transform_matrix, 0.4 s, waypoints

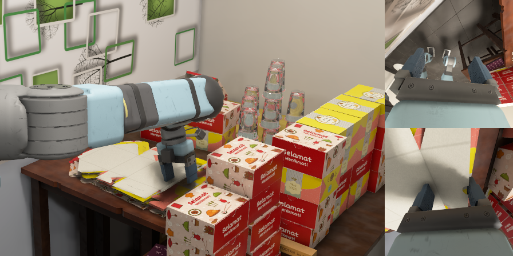R 659 -608 53, -17 -18 -97, -68 -69 25, 71. L 654 -69 245, 0 0 -100, 0 -100 0, 94. Camera -931 -322 873, 91 -18 -38, -17 -98 5
right matrix: 0.709 -0.684 -0.175 0.659 -0.706 -0.687 -0.175 -0.608 0.000 0.248 -0.969 0.053; gripper: 0.071
left matrix: 1.000 0.001 0.001 0.654 0.001 -1.000 -0.001 -0.069 0.001 0.001 -1.000 0.245; gripper: 0.094

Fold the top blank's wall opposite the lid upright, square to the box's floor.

right matrix: 0.708 -0.586 -0.394 0.668 -0.706 -0.588 -0.396 -0.598 0.001 0.558 -0.830 0.059; gripper: 0.064
left matrix: 1.000 0.000 -0.001 0.655 0.000 -1.000 0.000 -0.070 -0.001 0.000 -1.000 0.244
